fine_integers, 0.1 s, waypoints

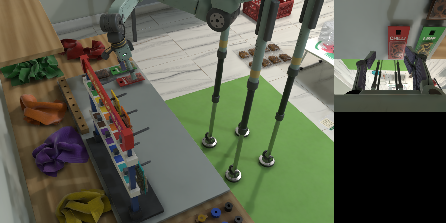R 655 -9 848, -23 0 -97, 4 -100 0, 72. Base. Camera 1017 1165 1742, -31 -67 -68, -91 41 0
65501,-913,84829,-31195,-576,3655,7232,0,0,0

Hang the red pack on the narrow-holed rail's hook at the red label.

65127,-2940,83829,-31085,-572,4567,7231,-1,1,0
